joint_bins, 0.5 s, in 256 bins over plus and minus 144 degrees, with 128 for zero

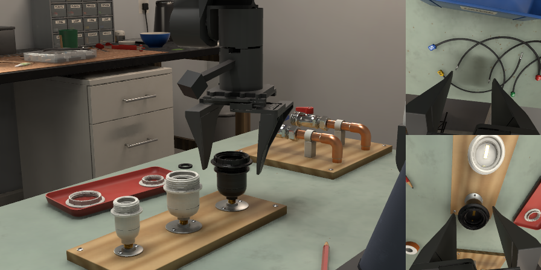R joints 9 -1 116 64 90 78, 304 -216 72, 0 0 -100, 93 36 0, 70. L joints 1 27 73 82 89 -3, 399 296 113, -4 -1 -100, 6 100 -1, 75. Camera -159 357 288, 65 -73 -24, -75 -66 -2

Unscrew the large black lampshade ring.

128 123 132 128 128 157 174 128 128 128 128 128 128 255
